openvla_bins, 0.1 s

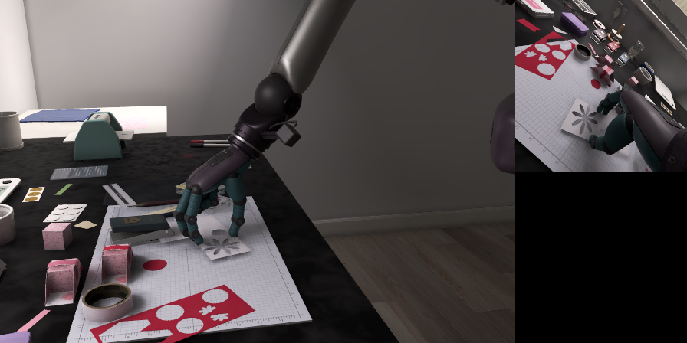R -69 97 780, -1 96 27, -93 9 -36, 47, tips 14 15 124, 23 75 125, 6 78 125, -10 40 58, -21 40 53. Camera 344, 0 -95 -30

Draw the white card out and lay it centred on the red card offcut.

133 127 130 128 128 128 86 128 128 128 128 128 128 128 128 128 128 128 128 128 128 128
